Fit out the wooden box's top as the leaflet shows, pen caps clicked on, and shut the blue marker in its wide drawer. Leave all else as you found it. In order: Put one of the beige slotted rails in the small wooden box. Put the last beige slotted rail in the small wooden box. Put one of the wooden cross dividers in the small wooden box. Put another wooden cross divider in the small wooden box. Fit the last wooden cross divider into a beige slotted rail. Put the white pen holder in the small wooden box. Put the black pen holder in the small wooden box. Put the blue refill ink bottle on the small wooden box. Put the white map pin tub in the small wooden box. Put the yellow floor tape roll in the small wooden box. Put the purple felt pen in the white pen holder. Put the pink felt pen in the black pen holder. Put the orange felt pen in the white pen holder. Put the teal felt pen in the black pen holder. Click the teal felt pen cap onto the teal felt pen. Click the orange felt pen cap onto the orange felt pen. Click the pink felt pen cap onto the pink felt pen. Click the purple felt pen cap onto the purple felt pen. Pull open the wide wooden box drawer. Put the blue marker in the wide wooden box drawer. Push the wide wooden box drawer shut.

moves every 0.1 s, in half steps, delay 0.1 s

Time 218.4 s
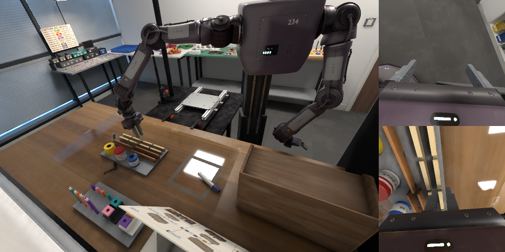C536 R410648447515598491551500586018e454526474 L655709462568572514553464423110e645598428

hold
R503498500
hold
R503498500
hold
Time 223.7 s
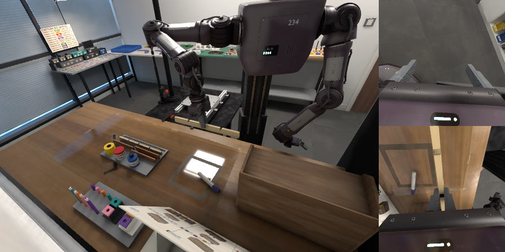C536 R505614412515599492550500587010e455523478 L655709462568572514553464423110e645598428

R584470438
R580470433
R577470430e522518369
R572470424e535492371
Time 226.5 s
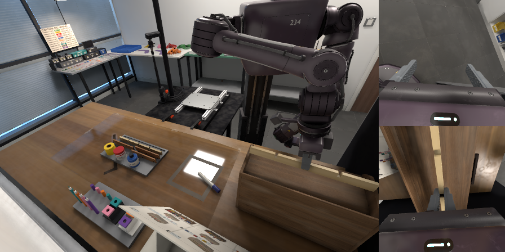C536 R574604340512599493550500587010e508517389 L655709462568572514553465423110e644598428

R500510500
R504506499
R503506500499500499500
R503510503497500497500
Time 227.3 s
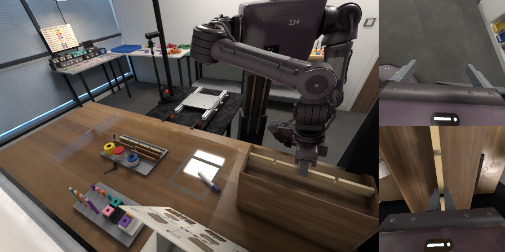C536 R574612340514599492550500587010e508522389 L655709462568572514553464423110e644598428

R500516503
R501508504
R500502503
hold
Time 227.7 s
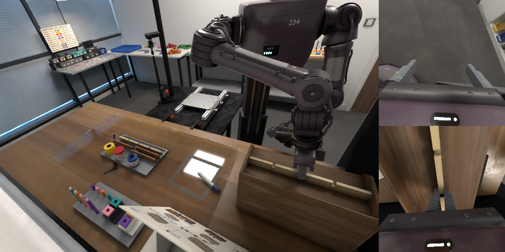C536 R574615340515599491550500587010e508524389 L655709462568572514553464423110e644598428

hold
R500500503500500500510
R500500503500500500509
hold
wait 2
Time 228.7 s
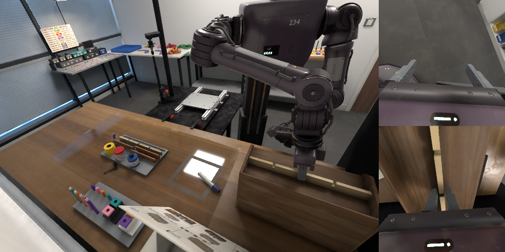C536 R574614340515599491550500587019e507524389 L655709462568572514553464423110e644598428

R482432510
R461430516501500501500e464460517
R428452527e443466527
R405478535503500503500
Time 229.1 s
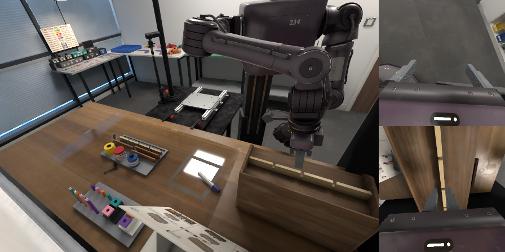C536 R567601342514599491550500587019e502517391 L655709462568572514553464423110e644598428

R395496539503500503500
R395508539
R397516542503500503500
R402520543
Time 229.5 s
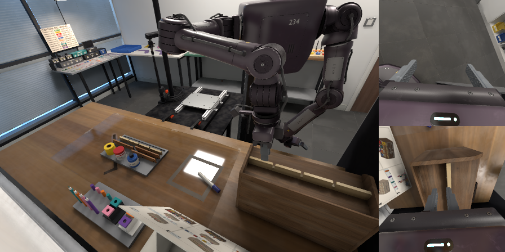C536 R544601350513599493550500587019e484516402 L655709462568572514553464423110e644598428

R406522545e440506559
R404524546501500504500
R404524546
R406526548
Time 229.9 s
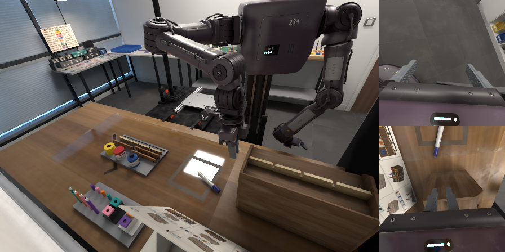C536 R522606360510599494550500587019e469518415 L655709462568572514553464423110e644598428

R405528550503500503500
R408528551
R411526551
R411528554501500504500
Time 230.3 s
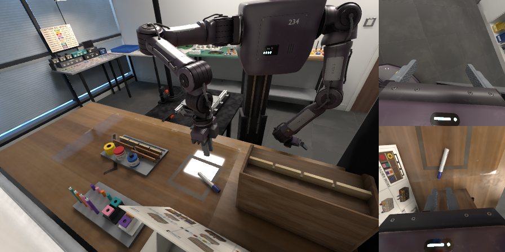C536 R501613370509599495550500587019e459522432 L655709462568572514553464423110e644598428

R411528554
R411528554
R412528555503500503500
R414528557
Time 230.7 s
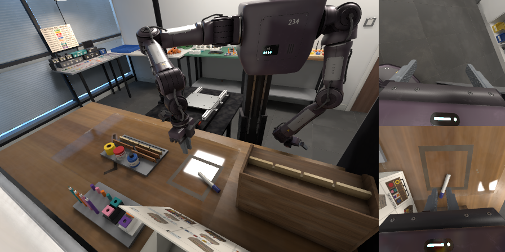C536 R480620382508600496550500587019e454525449 L655709462568572514553464423110e644598428

R415530558
R415530561500500503500
R416528562501500504500
R416528562
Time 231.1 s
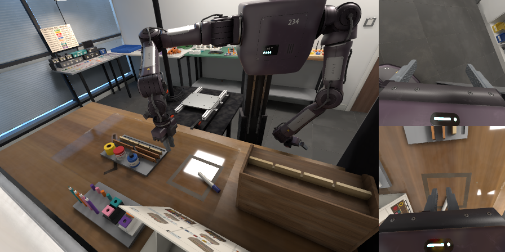C536 R461627395506600497550500587019e453528463 L655709462568572514553464423110e644598428

R416528562501500504500e506510540
R419528562e508512536
R419528565e504510529
R420528567500502503500
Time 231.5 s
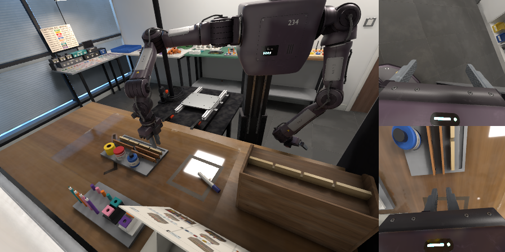C536 R442633409505600498549500587019e454530473 L655709462568572514553464423110e645598428

R420530570501502504500
R423528570503500503500
R423526570501500504500
R427526569501500504500
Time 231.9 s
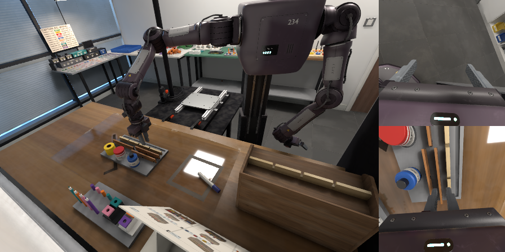C536 R424640424503600499550500587019e455530477 L655709462568572514553464423110e644598428

R434526567501500504500e494488484
R449522554
R468514537503500503500
R485506519
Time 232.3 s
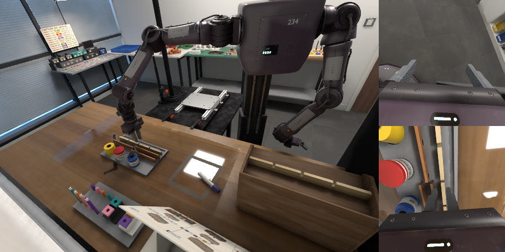C536 R410646436501600500550500587019e455528475 L655709462568572514553464423110e644598428

hold
R503498503
hold
hold
R501506501
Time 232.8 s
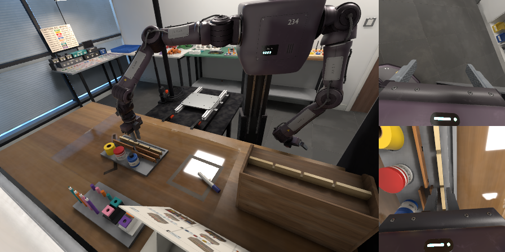C536 R409647438500600500550500587019e454528474 L655709462568572514553464423110e644598428

R501516501
R501528501
R503536500499500501500
R504534502
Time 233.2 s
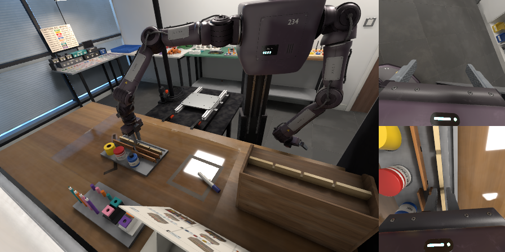C536 R409651438500600501550499587019e454529470 L655709462568572514553464423110e644598428

R503526503
R503516503
R503510503
hold
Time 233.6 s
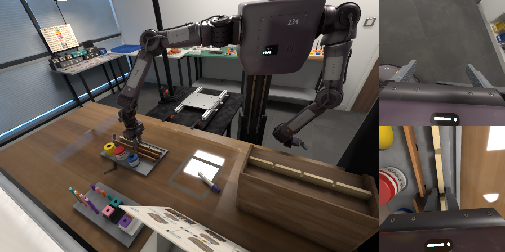C536 R409657438500600500550500587019e453531465 L655709462568572514553464423110e644598428

hold
hold
R503498500500500500482
hold
hold
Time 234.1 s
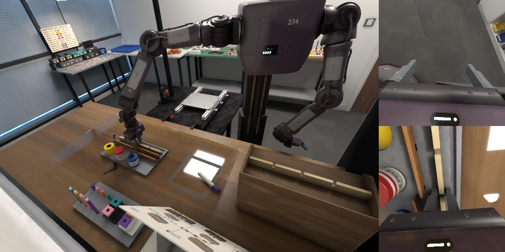C536 R409658438500600500550500587019e453531464 L655709462568572514553464423110e644598428

R503496503
hold
hold
hold
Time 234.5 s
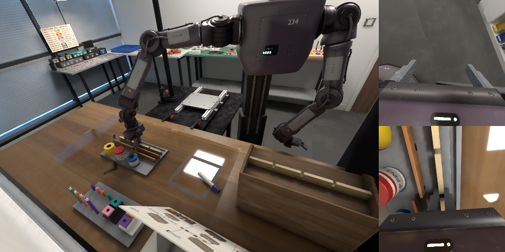C536 R409658438500600500550500587010e453531464 L655709462568572514553464423110e644598428

hold
R503484500
R504468502
R506444503
R514426501e506476557
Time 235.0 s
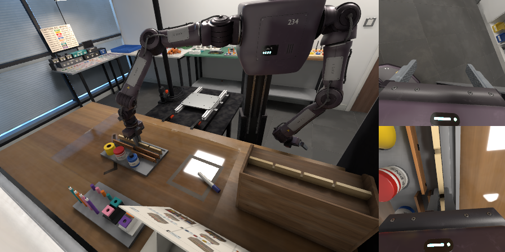C536 R409654438500600500550500587010e454530467 L655709462568572514553464423110e644598428

R548432497e510474561
R584452492e516476556
R603470483e513482547
R607480481e512492537
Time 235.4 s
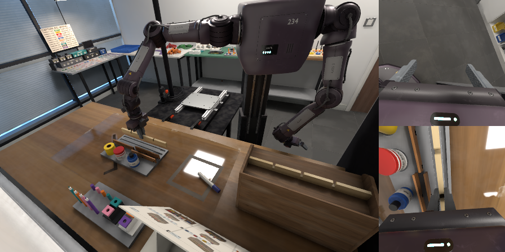C536 R421641436499600500550500587010e456525481 L655709463568572514553464423110e644598428

R604484478
R604486481
R606486480
R607486479
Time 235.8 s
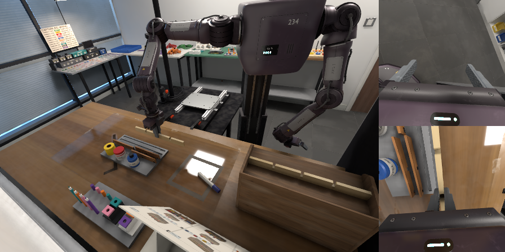C536 R444638431499600500550500587010e458523488 L655709462568572514553464423110e644598428

R606486477e497504494
R605486476e494514487
R603484474
R602484473
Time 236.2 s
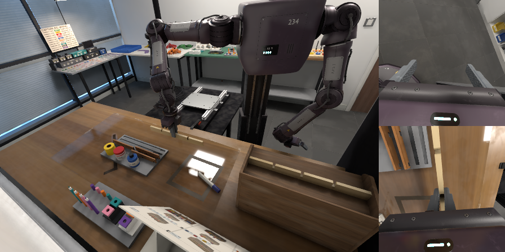C536 R467635426499600500550500587010e458524487 L655709462568572514553464423110e644598428

R602484473
R602482470
R602482467
R602480467
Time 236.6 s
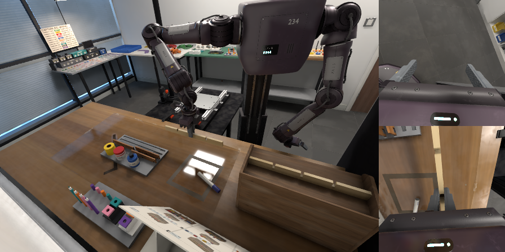C536 R490631419500600500550500587010e455526475 L655709462568572514553464423110e644598428

R600478464
R598476462
R597474461e519512372
R596474460e532504369
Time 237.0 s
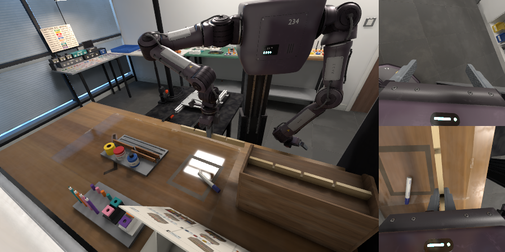C536 R509627411500600500550500587010e454531452 L655709462568572514553464423110e644598428

R594470455e545496371
R594468452e556478374
R590466451e568456385
R586462449e579438396
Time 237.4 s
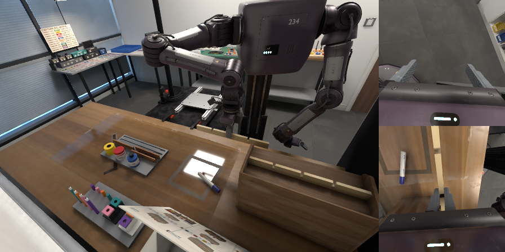C536 R532620400500600500550500587010e464530423 L655709462568572514553464423110e644598428

R581458443e578434416
R575456440e577436436
R568452435e572444451
R563452432e571444463
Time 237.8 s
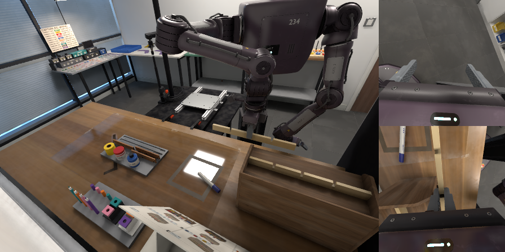C536 R549612387499600500550500587010e481516403 L655709462568572514553464423110e644598428

R552454432e559454473
R543462437e551476478
R532478455e536490483
R521494476
